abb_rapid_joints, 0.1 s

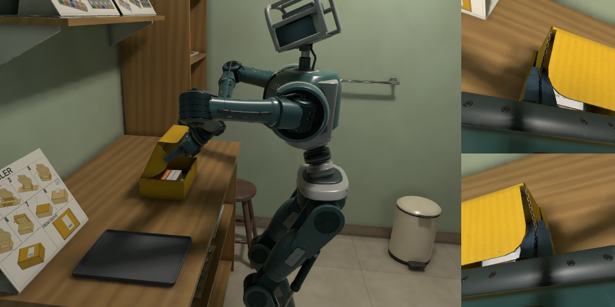R joints 97 34 -116 127 27 -81 111, 486 -116 156, 80 -2 -60, -4 -100 -1, 2. L joints 99 29 -118 126 31 -83 117, 481 101 155, 79 5 -61, 9 -100 3, 2. Torso joints 395. Base. Camera 111 1383 649, 11 -94 -34, -99 -12 2
T_ROB_R: MoveAbsJ [97.1,34.4,-116.5,127.0,27.2,-80.9,110.9], vmax, fine, tool0;
T_ROB_R: g_MoveTo 2.2;
T_ROB_L: MoveAbsJ [99.0,29.4,-117.7,125.9,30.9,-82.9,116.6], vmax, fine, tool0;
T_ROB_L: g_MoveTo 1.9;
Set_torso [394.6];
Set_base [0.0,0.0,0.0];

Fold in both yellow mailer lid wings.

T_ROB_R: MoveAbsJ [87.5,29.9,-125.8,128.1,-0.9,-94.0,122.8], vmax, fine, tool0;
T_ROB_R: g_MoveTo 0.0;
T_ROB_L: MoveAbsJ [90.7,23.0,-128.2,126.8,7.0,-97.3,129.3], vmax, fine, tool0;
T_ROB_L: g_MoveTo 0.1;
